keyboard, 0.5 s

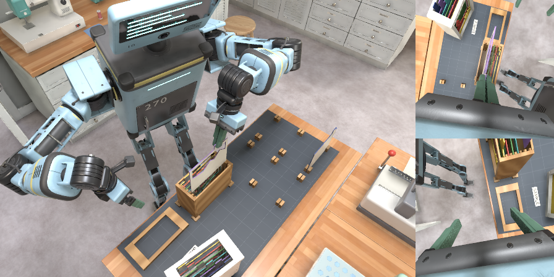R -247 809 435, 22 94 26, 75 1 -66, 110. L 27 707 547, -21 95 -23, -73 1 68, 1. Base. Camera 1004, 0 78 62, 100 0 0

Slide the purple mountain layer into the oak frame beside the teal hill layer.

L> a1 f9 x1
